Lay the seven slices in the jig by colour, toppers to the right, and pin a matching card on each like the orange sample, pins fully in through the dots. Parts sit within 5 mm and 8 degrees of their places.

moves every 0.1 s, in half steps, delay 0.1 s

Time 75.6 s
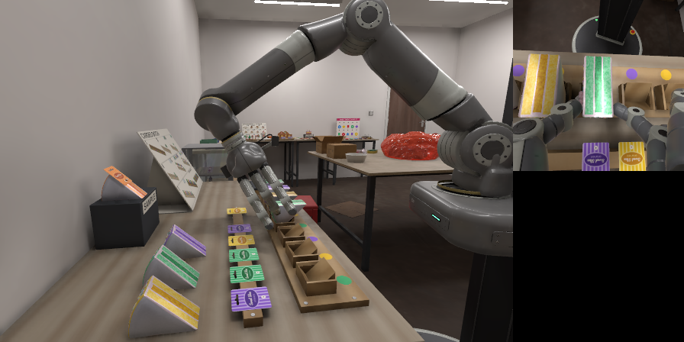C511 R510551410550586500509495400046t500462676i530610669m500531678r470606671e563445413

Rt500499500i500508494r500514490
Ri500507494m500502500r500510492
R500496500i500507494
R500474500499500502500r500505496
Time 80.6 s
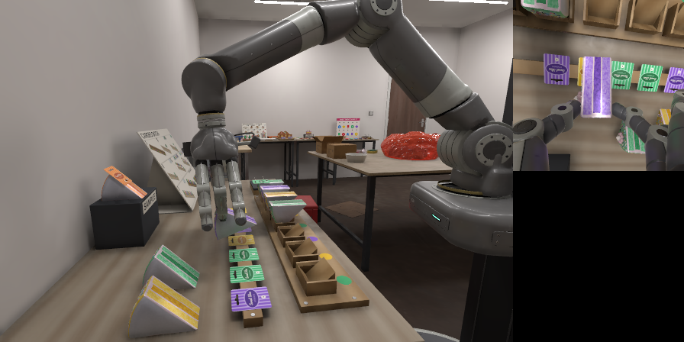C511 R480545385508599492518491402041t500463676i530612667m500528678r470606670e566441407

R590478513509504463500
R586484514509502463500
R579492512508502465500
R562500508506502474500
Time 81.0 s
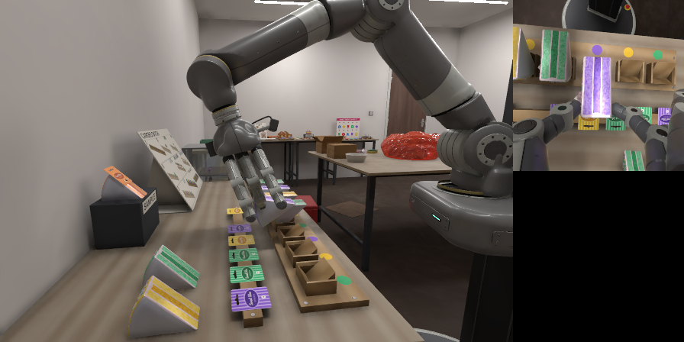C511 R503540389537593499512494401041t500463675i530612667m500528678r470606670e568439406

R541508506503502481500
R519510503503502487500
R506508501
hold
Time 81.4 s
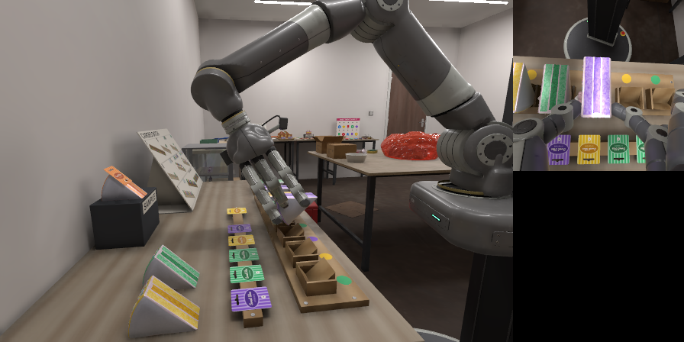C511 R513540390550587501510495401040t500464675i530612667m500527678r470606670e567439405

hold
R500500502
hold
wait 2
R499514496
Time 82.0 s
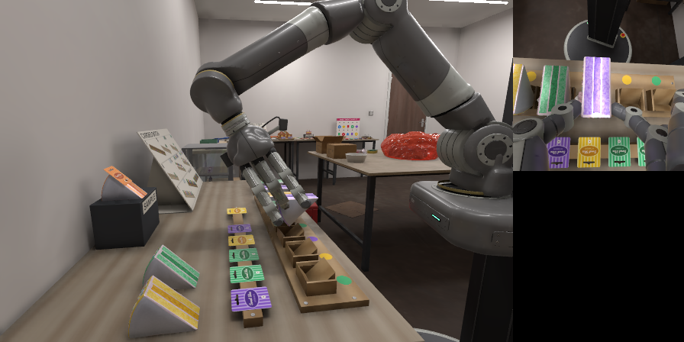C511 R513541390550586501510495401040t500464675i530612667m500527678r470606670e567440405

R499528494
R499536496
R501536498
R502530500
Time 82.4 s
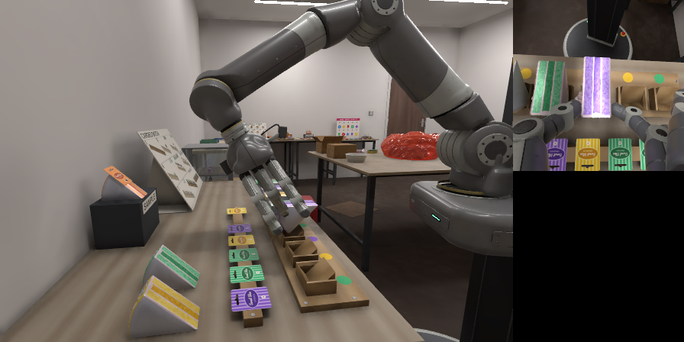C511 R513546389550586501510495401040t500464675i530612667m500527678r470606670e565442405

R500522500
R500512500t500504500m500495499
hold
hold
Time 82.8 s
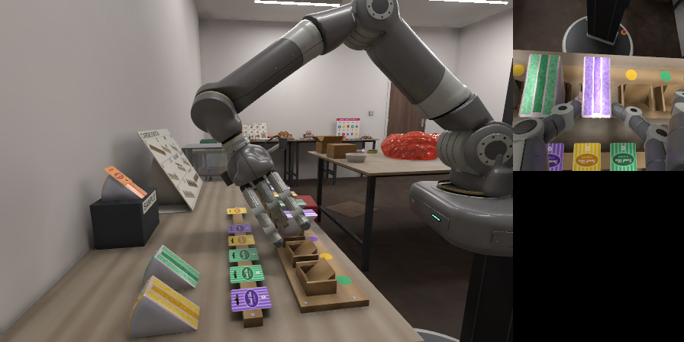C511 R513551389551586501510495401039t500464675i530612667m500527678r470606670e563443405

hold
Rt500502499i500501499m500496499
Rt500501500i500501500m500499500
Rt500499500i500501500m500501500
Rt500498500m500502500
Rt500496500m500503500
Rt500495500m500504500
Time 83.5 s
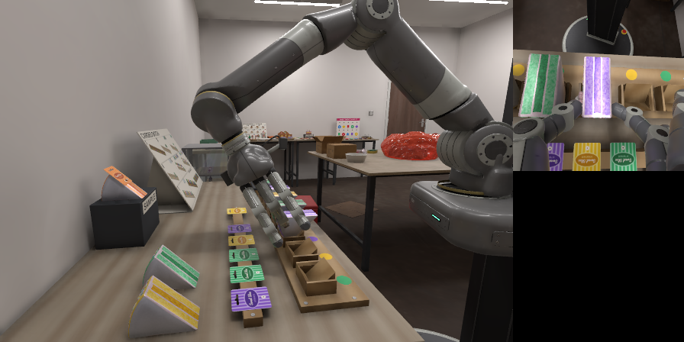C511 R513551389550586501510495401041t500464676i530613667m500528678r470606670e563443405

Rt500494500i500507495m500507500r500509494
Rt500496500i500506495m500506500r500514491
Rt500500501r500515490
Rt500501500i500505496m500502500r500510493
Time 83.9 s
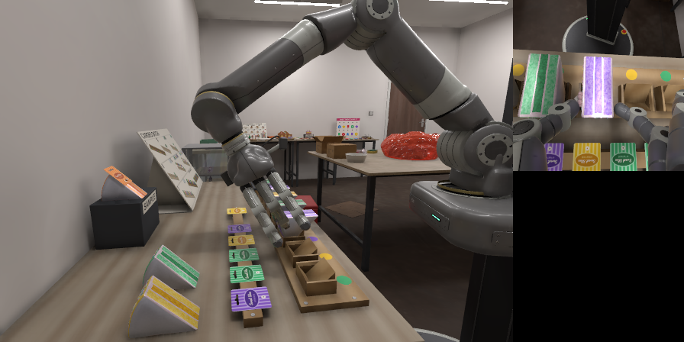C511 R513551389550586501510495401052t500459676i530614666m500535678r470613666e563443405

R500496502t500502500r500505495
R500476500i500506495m500501500
R497456495501500504500i500505496r500502498
R479450474499500513500i500505496
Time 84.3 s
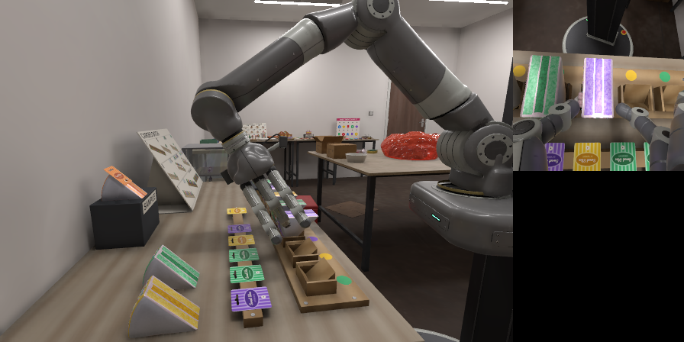C511 R513549389550586501510495401053t500460676i530616665m500536678r470621660e564442405

R459456452499500521500i500505496
R445472437498500527500i500505496
R439486428499500529500i500505495
R439496426498500527500i500504496r500503497
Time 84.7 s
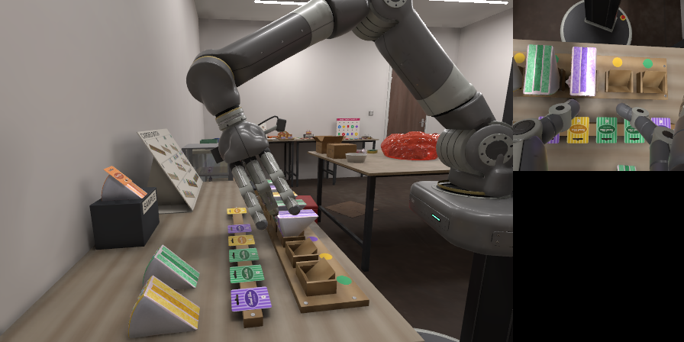C511 R505540380537593500510496401053t500460676i530621661m500537678r470623659e568439402

R436502425496500528500i500504496
R437508427497500530500i500503497
R439508426497500532500
R438508425497498532500
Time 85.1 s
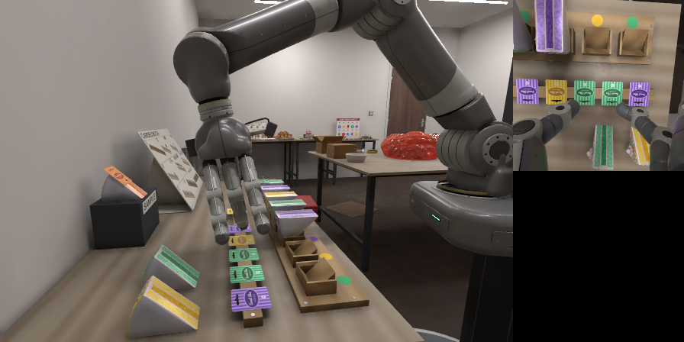C511 R492540366520598499511497401053t500460676i530621660m500537678r470622659e566440396

R439510426497498532500i500503497
R437512427497500530500
R437510427497500530500i500503497
R442512432499500529500i500503497
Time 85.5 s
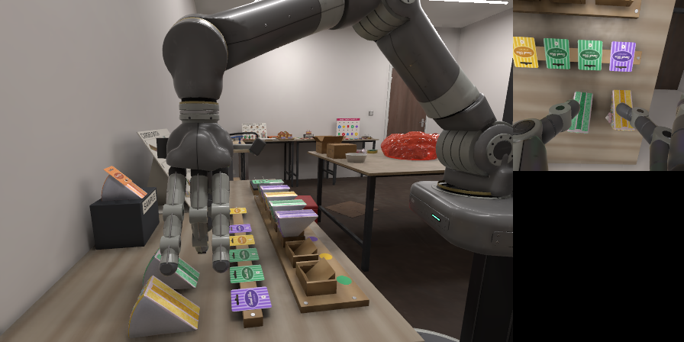C511 R476542347496600498512499401053t500460676i530619662m500537678r470622659e564443389

R450512440498500527500i500503497
R462512456497498521500i500503497
R475512473497498513500
R486508487500500508500i500505496
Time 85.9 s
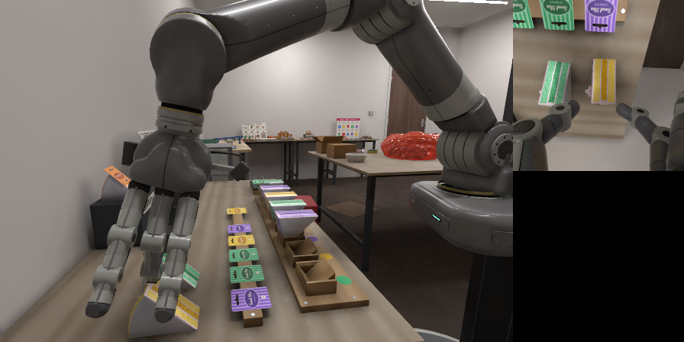C511 R465545334478598497512500401053t500460676i530616664m500537678r470622659e562446382

R495506495
Ri500506495
Ri500505496
R500500500i500505496
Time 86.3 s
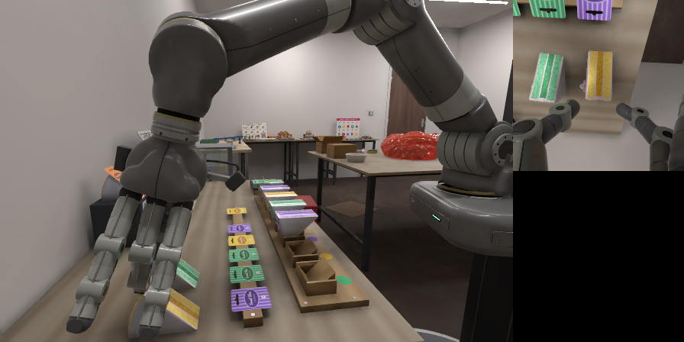C511 R463546332475597497512501401053t500460676i530620661m500537678r470622659e561447381

hold
R500502500
R498514500
R498526499i500502498
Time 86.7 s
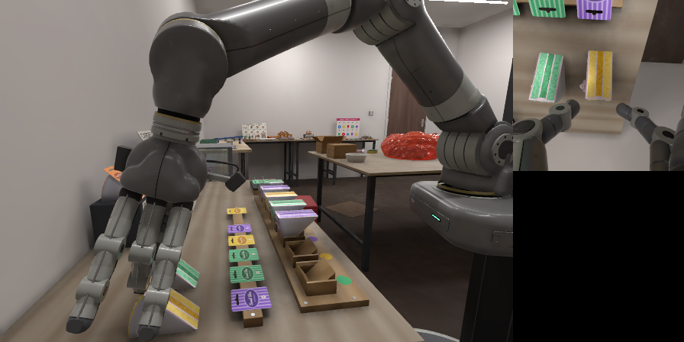C511 R463546332475597497512500401053t500460676i530623658m500537678r470622659e561447381

R498534499
R500534500498498500500
R500528502
R500522500i500503497
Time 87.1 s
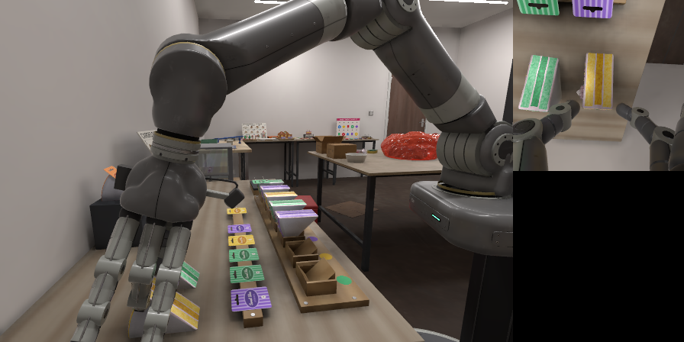C511 R463553332475597497513500401053t500460676i530623659m500537678r470622659e559449381

R500512500
hold
hold
hold
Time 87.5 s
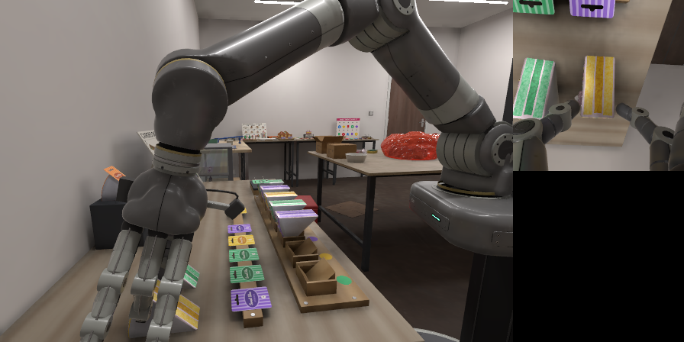C511 R462556332475597496513500401053t500460676i530623659m500537678r470622659e558450381

Rt500504500i500502498m500496500r500503498
Rt500505500m500495500
Rt500505500
Rt500505500m500495500
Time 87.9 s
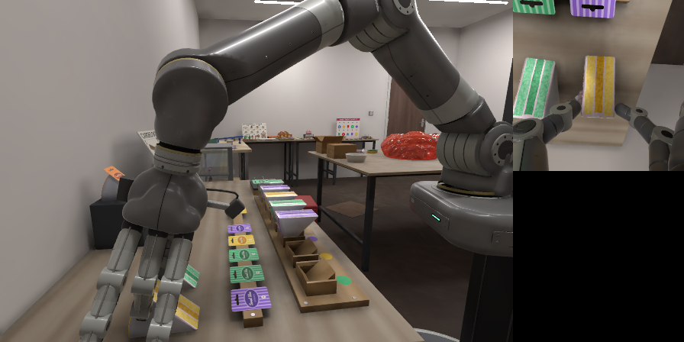C511 R462556332475597496513500401050t500462676i530622660m500535678r470623658e558450381

Rt500501500m500495500
Rt500502499m500496499r500499501
R502498501t500503499i500499501m500495498r500494505
R515484509502500493500t500504499i500496503r500493506
R530470521503500487500t500505499i500495504m500495499r500492506
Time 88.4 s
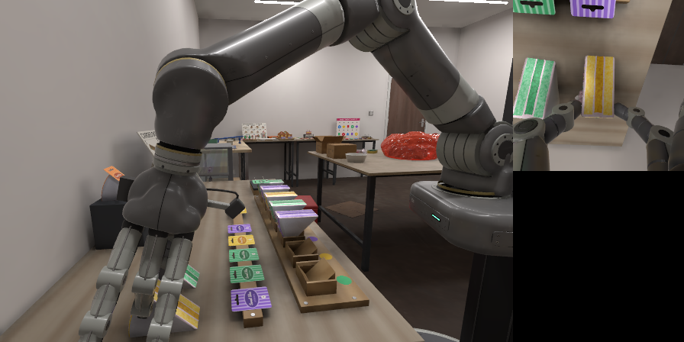C511 R462556332475597496513500401043t500464676i530621660m500531678r470624657e558450381

R551466539503500477500i500496503r500492506
R571468553503500468500i500494504r500492506
R578470557504502464500r500493505
R580470559505502464500i500494504m500495499r500493505
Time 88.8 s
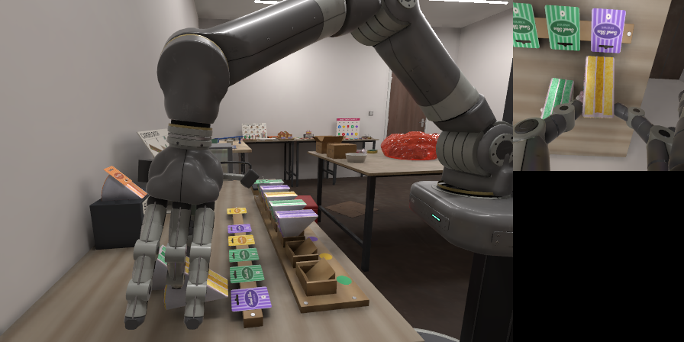C511 R474549340490599498513500401041t500466675i530615665m500531678r470613666e562446386

R581474561505500462500i500494504
R583474560505500462500
R583476562507500461500
R583478560507500461500
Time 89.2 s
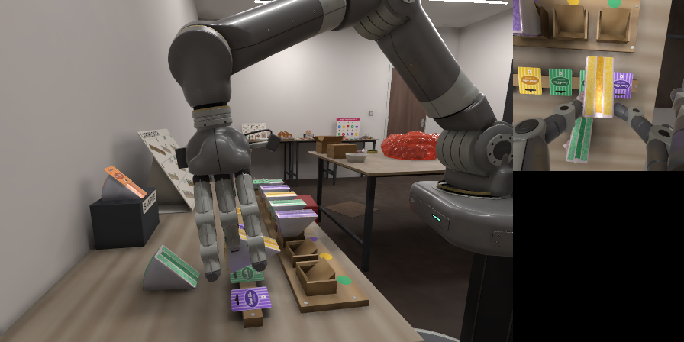C511 R492543353516599502513499401041t500466675i530608670m500530678r470606671e565441391

R580484557505502462500
R573490554504502464500
R558498542504500472500
R538508530503500481500
